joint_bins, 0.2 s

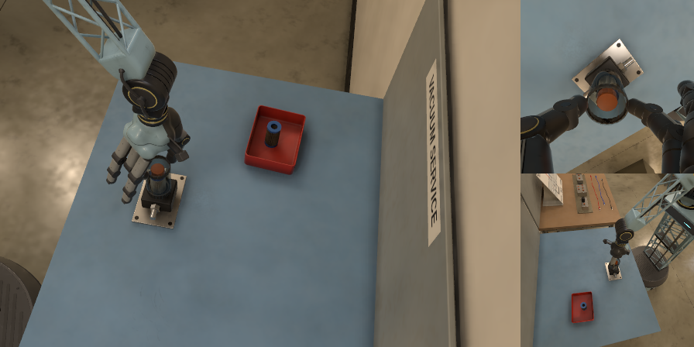R joints -31 44 -28 112 37 34 127, 664 98 974, 0 0 -100, -85 -52 0, 50, tips 0 -38 175, 30 98 175, 0 35 177, -30 98 176. Torso joints 642. Camera 675 -632 2078, 16 52 -84, 98 -15 10

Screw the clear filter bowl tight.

119 132 116 128 141 133 168 80 128 112 132 128 128 128 128 150 135 128 128 128 128
